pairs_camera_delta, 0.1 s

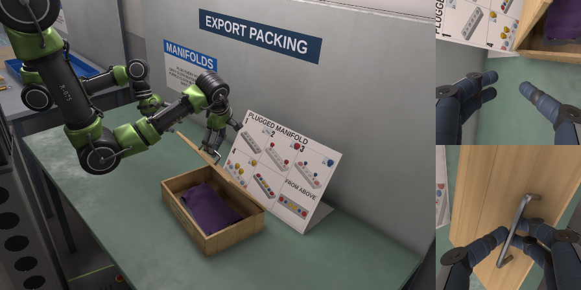R -14 17 1091, -16 88 44, -54 30 -79, 1, tips 0 -8 143, 12 14 146, -12 6 145. L -162 -77 1268, 70 58 42, -59 80 -12, 26, tips 0 22 146, 12 -21 146, -12 -22 146. Base. Camera 871, 1 -84 -54

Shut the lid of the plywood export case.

R: position x=-40 y=+44 z=-3 rotation rx=+2.7 ry=+2.2 rz=-3.5 grip=-1 thumb thumb_x=+0 thumb_y=+2 thumb_z=-1 index index_x=+0 index_y=-1 index_z=-1 middle middle_x=+0 middle_y=+0 middle_z=+0 | L: position x=+0 y=+0 z=+0 grip=-1 thumb thumb_x=+0 thumb_y=+0 thumb_z=+0 index index_x=+0 index_y=-1 index_z=+1 middle middle_x=+0 middle_y=+0 middle_z=+0 | base forward=+0 left=+0 turn_left=+0.0
